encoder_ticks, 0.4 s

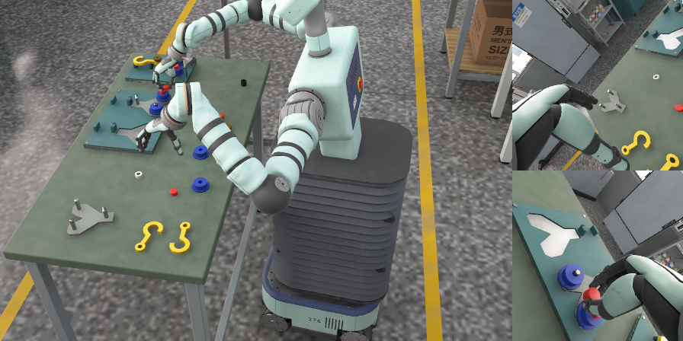R joints 87 53 -70 92 85 -67 55, 615 -102 904, -1 0 -100, 89 46 -1, 14, tips 13 27 104, 18 54 105, 3 53 105. L joints -10 89 57 119 125 -107 61, 392 428 1088, 0 0 -100, -100 0 0, 81, tips 13 10 103, 18 -89 104, 3 -89 105. Torso joints 185. Base. Camera -159 1465 2022, 21 -72 -66, -96 -26 -2
3036,2650,1251,3097,3021,1286,2677,14,13,27,104,18,54,105,3,53,105,1939,3061,2693,3406,3472,829,2740,81,13,10,103,18,-89,104,3,-89,105,185,0,0,2048

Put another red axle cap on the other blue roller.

3038,2534,1247,2967,2989,1322,2623,0,14,38,101,18,48,103,3,50,103,1939,3061,2694,3408,3473,828,2742,81,13,10,103,18,-89,104,3,-89,105,185,0,0,2048
